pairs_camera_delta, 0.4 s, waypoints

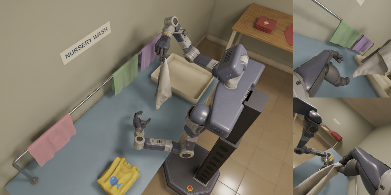R 95 -232 1291, -17 86 47, -30 41 -86, 0, tips 14 35 126, 23 47 125, 8 49 126, -10 43 56, -22 41 51. L -10 130 1479, 58 -36 73, 77 54 -35, 60, tips 15 -9 124, 24 -84 125, 6 -85 126, -10 -40 66, -21 -39 59. Base. Camera 2218, 3 -61 -79

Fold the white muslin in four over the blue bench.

R: position x=+0 y=+0 z=+0 thumb thumb_x=+3 thumb_y=+25 thumb_z=-9 index index_x=-3 index_y=-9 index_z=-4 middle middle_x=-3 middle_y=-12 middle_z=-6 ring ring_x=+0 ring_y=+0 ring_z=+0 little little_x=+0 little_y=+0 little_z=+0 | L: position x=+30 y=-11 z=+52 rotation rx=-0.6 ry=-2.6 rz=-4.4 grip=+1 thumb thumb_x=+0 thumb_y=+0 thumb_z=+0 index index_x=+0 index_y=+0 index_z=+0 middle middle_x=+0 middle_y=+0 middle_z=+0 ring ring_x=+0 ring_y=+0 ring_z=+0 little little_x=+1 little_y=+0 little_z=-1 | base forward=+0 left=+0 turn_left=+0.0
